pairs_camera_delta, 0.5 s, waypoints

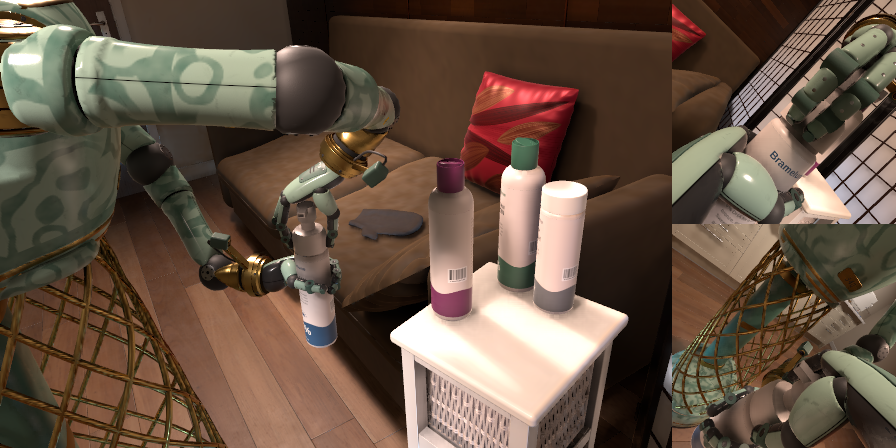R -38 21 692, 6 87 49, -99 0 11, 39, tips 15 11 104, 17 64 105, 2 63 105. L -8 83 691, 58 29 -76, -81 35 -48, 4, tips 12 -26 101, 17 -48 102, 4 -38 102. Camera 1162, -11 -88 -46

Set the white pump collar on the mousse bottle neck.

R: position x=+1 y=-1 z=+0 rotation rx=+1.4 ry=+14.9 rz=+8.3 grip=-15 thumb thumb_x=+4 thumb_y=+26 thumb_z=-5 index index_x=-1 index_y=-17 index_z=-4 middle middle_x=+1 middle_y=-10 middle_z=-2 | L: position x=+1 y=+0 z=-1 rotation rx=+0.7 ry=-0.5 rz=+0.2 grip=-4 thumb thumb_x=+3 thumb_y=-23 thumb_z=-8 index index_x=+0 index_y=+9 index_z=-3 middle middle_x=+0 middle_y=+8 middle_z=-5
